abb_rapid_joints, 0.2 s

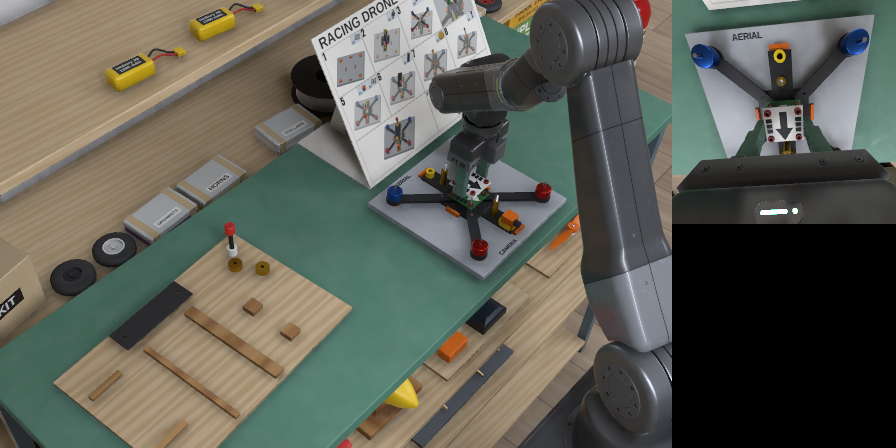R joints 21 46 82 0 52 -23, 533 -253 926, 1 0 -100, 3 -100 0, 53. Torso joints 497. Base. Camera -73 733 2004, 47 -50 -73, -72 -70 1
MoveAbsJ [21.3,46.2,81.6,0.4,51.6,-23.2], vmax, fine, tool0;
g_MoveTo 52.8;
Set_torso [496.6];
Set_base [0.0,0.0,0.0];

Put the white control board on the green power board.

MoveAbsJ [21.4,46.7,81.8,0.4,50.9,-23.3], vmax, fine, tool0;
g_MoveTo 42.8;
Set_base [0.1,0.2,0.0];
